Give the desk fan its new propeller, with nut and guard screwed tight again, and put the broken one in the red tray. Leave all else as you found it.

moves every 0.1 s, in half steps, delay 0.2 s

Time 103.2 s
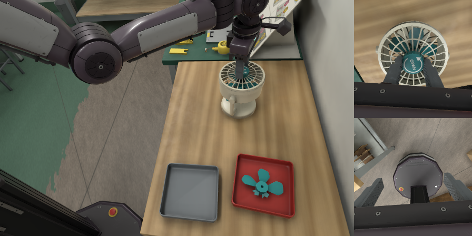C551 R438627233500600500437500422110e348575233 L533618382500600500443500418037e451560342

L497512500501612501500
L496514498500612500500
L496514498500612500500
L496514498500612500500
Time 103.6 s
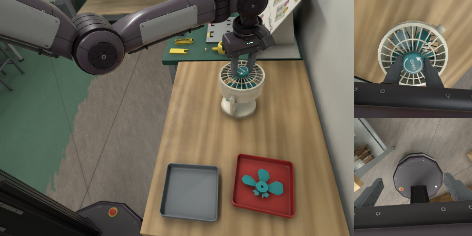C551 R438627233500600500437500422110e348575233 L533619382500600500401500488037e453557346

L496514498500612500500
L496514498500612500500
L496514498500610500500
L496514498499610501500
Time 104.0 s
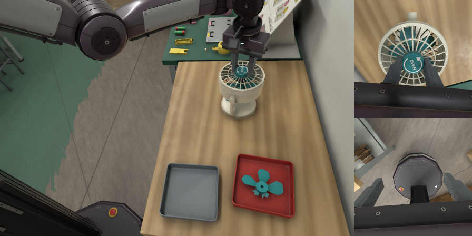C551 R438627233500600500437500422110e348575233 L533619382501600501425500566037e455553352

L494514497500612503500
L494514497501612501500
L494514500501612501500
L494514500501612501500
